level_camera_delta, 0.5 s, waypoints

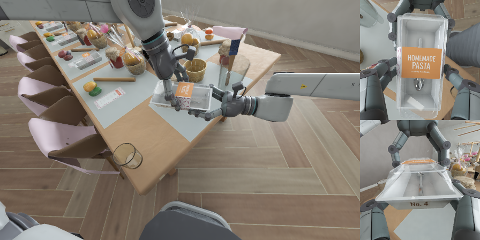R 23 310 280, -98 1 22, 22 -1 98, 78, tips 0 -47 146, 12 48 147, -12 47 147. L -25 283 291, 27 96 -6, -22 0 -98, 88, tips 0 55 145, 12 -51 146, -12 -50 146. Camera 1211, -8 83 55, 100 10 0

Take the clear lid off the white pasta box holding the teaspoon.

R492499501500500500478t500519498i500479499m500484499 L501499500500500500485t500491501i500507501m500505501
